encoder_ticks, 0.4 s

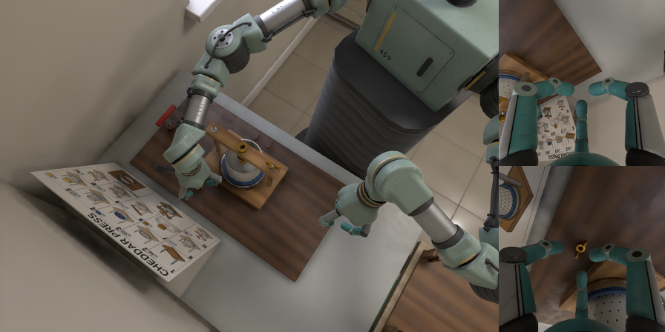R joints 74 18 -84 53 -133 99 -12, 630 -162 43, 0 0 -100, -95 -31 0, 45, tips 0 -38 140, 18 10 133, -28 16 135. L joints 75 44 -69 132 -153 126 137, 440 177 200, 29 -3 -96, -16 98 -8, 24, tips 0 20 132, 18 -11 132, -17 -10 132. Torso joints 435. Base. Camera 705 174 1031, -22 -27 -94, -78 63 0
2893,2250,1098,2656,530,3172,1907,45,0,-38,140,18,10,133,-28,16,135,2905,2547,1260,3547,308,3487,3607,24,0,20,132,18,-11,132,-17,-10,132,435,0,0,2048

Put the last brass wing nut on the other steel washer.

2893,2250,1098,2657,530,3172,1907,38,0,-38,140,17,11,132,-18,10,133,2905,2547,1260,3547,308,3487,3607,25,0,20,132,19,-11,132,-18,-11,132,435,0,0,2048
